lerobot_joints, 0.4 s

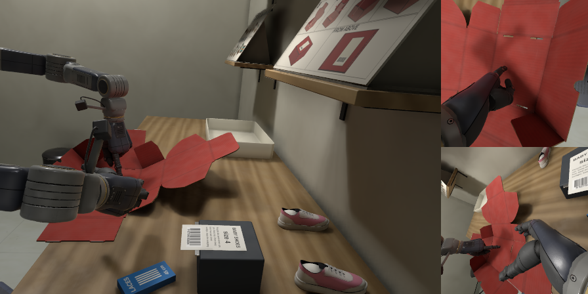R joints 56 66 -68 43 124 -82 15, 573 -303 927, -21 96 -19, 89 11 -43, 96, tips 15 -12 123, 21 106 124, 4 106 125, -13 107 122, -28 104 102. L joints 3 83 -90 52 85 -84 -3, 528 18 847, -36 46 -81, -50 64 59, 0, tips 27 -84 88, 27 -143 97, 5 -40 64, -10 -38 59, -24 -37 55. Torso joints 519. Base. Camera 605 -909 1193, 30 91 -30, 95 -29 9
{"right_j1.pos": 56.3, "right_j2.pos": 66.0, "right_j3.pos": -67.7, "right_j4.pos": 43.2, "right_j5.pos": 123.8, "right_j6.pos": -82.1, "right_j7.pos": 14.6, "right_grip.pos": 100, "right_thumb_x.pos": 14.9, "right_thumb_y.pos": -12.5, "right_thumb_z.pos": 122.9, "right_index_x.pos": 21.3, "right_index_y.pos": 105.8, "right_index_z.pos": 124.2, "right_middle_x.pos": 4.3, "right_middle_y.pos": 105.9, "right_middle_z.pos": 125.2, "right_ring_x.pos": -12.5, "right_ring_y.pos": 106.7, "right_ring_z.pos": 121.6, "right_little_x.pos": -28.1, "right_little_y.pos": 104.4, "right_little_z.pos": 102.2, "left_j1.pos": 2.9, "left_j2.pos": 83.2, "left_j3.pos": -90.5, "left_j4.pos": 51.8, "left_j5.pos": 85.2, "left_j6.pos": -84.3, "left_j7.pos": -2.8, "left_grip.pos": 0, "left_thumb_x.pos": 26.6, "left_thumb_y.pos": -84.2, "left_thumb_z.pos": 87.6, "left_index_x.pos": 26.7, "left_index_y.pos": -143.4, "left_index_z.pos": 97.1, "left_middle_x.pos": 5.4, "left_middle_y.pos": -39.8, "left_middle_z.pos": 63.9, "left_ring_x.pos": -10.1, "left_ring_y.pos": -37.9, "left_ring_z.pos": 58.5, "left_little_x.pos": -24.0, "left_little_y.pos": -37.4, "left_little_z.pos": 54.7, "t1.pos": 518.9, "forward.pos": 0.0, "left.pos": 0.0, "turn_left.pos": 0.0}

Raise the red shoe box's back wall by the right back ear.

{"right_j1.pos": 58.6, "right_j2.pos": 65.6, "right_j3.pos": -69.9, "right_j4.pos": 48.1, "right_j5.pos": 122.1, "right_j6.pos": -76.9, "right_j7.pos": 33.4, "right_grip.pos": 100, "right_thumb_x.pos": 14.9, "right_thumb_y.pos": -12.1, "right_thumb_z.pos": 122.9, "right_index_x.pos": 21.2, "right_index_y.pos": 106.4, "right_index_z.pos": 123.9, "right_middle_x.pos": 4.4, "right_middle_y.pos": 105.6, "right_middle_z.pos": 125.3, "right_ring_x.pos": -12.6, "right_ring_y.pos": 106.7, "right_ring_z.pos": 121.6, "right_little_x.pos": -28.2, "right_little_y.pos": 104.3, "right_little_z.pos": 102.2, "left_j1.pos": 1.3, "left_j2.pos": 83.1, "left_j3.pos": -91.1, "left_j4.pos": 49.4, "left_j5.pos": 85.4, "left_j6.pos": -85.5, "left_j7.pos": -3.4, "left_grip.pos": 0, "left_thumb_x.pos": 26.9, "left_thumb_y.pos": -84.1, "left_thumb_z.pos": 87.5, "left_index_x.pos": 25.3, "left_index_y.pos": -146.0, "left_index_z.pos": 93.5, "left_middle_x.pos": 5.4, "left_middle_y.pos": -39.7, "left_middle_z.pos": 64.0, "left_ring_x.pos": -10.2, "left_ring_y.pos": -37.6, "left_ring_z.pos": 58.8, "left_little_x.pos": -23.3, "left_little_y.pos": -37.3, "left_little_z.pos": 54.7, "t1.pos": 518.0, "forward.pos": 0.1, "left.pos": 0.0, "turn_left.pos": 0.0}
